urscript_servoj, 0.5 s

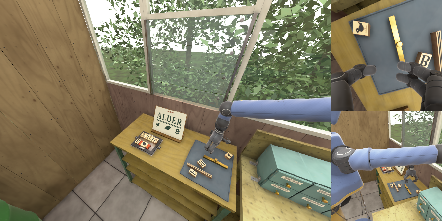R joints 97 46 -117 109 -68 -3 17, 696 -286 931, -1 0 -100, -70 71 0, 46, tips 0 -35 159, 15 33 160, -15 34 160. Torso joints 819. Camera 145 3 1651, 81 10 -58, 12 -99 0
servoj([1.6904, 0.7997, -2.0432, 1.9072, -1.1849, -0.0458, 0.2993])
rq_move(177)
set_thumb([0.000, -0.035, 0.159])
set_index([0.015, 0.033, 0.160])
set_middle([-0.015, 0.034, 0.160])
set_torso([0.819])

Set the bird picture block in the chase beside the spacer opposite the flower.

servoj([1.7030, 0.9690, -2.0861, 1.8651, -1.1709, -0.0485, 0.1635])
set_thumb([0.000, -0.036, 0.159])
set_index([0.015, 0.034, 0.160])
